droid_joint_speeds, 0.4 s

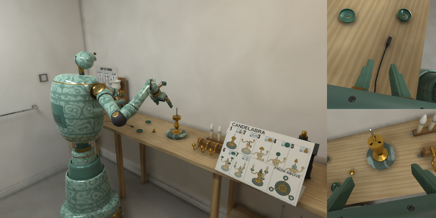R joints -41 58 83 120 119 -103 31, 337 -555 306, 64 1 -77, 1 -100 -1, 110. L joints 67 30 -75 110 93 -73 9, 427 -16 117, 5 -58 -81, -100 -8 0, 31. Torso joints 319. Base. Camera -751 -1437 726, 74 60 -31, 63 -78 -1

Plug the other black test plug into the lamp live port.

[0.00, 0.00, 0.00, 0.00, 0.00, 0.00, 0.00, 0.00, -0.07, -0.40, -0.10, -0.39, -0.01, 0.02, -0.35, 0.72, 0.000, 0.000, 0.000, 0.000]
